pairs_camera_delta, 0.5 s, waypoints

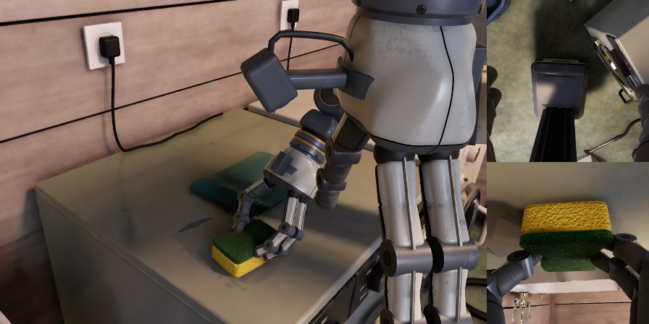R 14 115 648, -53 85 -1, 61 38 -69, 46, tips 0 -32 146, 12 32 147, -12 30 147. L 78 58 277, -3 89 46, -14 -46 88, 126, tips 0 75 145, 12 -74 147, -12 -74 147. Camera 427, 3 -89 -46

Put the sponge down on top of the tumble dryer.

R: position x=-59 y=-25 z=+47 rotation rx=+0.2 ry=+0.2 rz=+0.1 grip=-15 thumb thumb_x=+0 thumb_y=+3 thumb_z=+0 index index_x=+0 index_y=-4 index_z=+0 middle middle_x=+0 middle_y=-3 middle_z=-1 | L: position x=+0 y=+0 z=+0
